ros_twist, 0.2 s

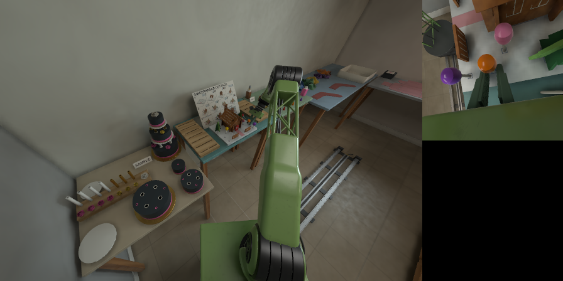R 931 -188 875, -32 52 -79, 85 53 0, 16. Base. Camera 21 189 1632, 70 -5 -71, -7 -100 0

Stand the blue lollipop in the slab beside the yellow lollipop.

twist: {linear: {x: 0.004, y: -0.008, z: 0.009}, angular: {x: 0.00, y: 0.00, z: 0.00}}
gripper: {position: 0.016}
cmd_vel: {linear: {x: 0.000, y: 0.000}, angular: {z: 0.00}}
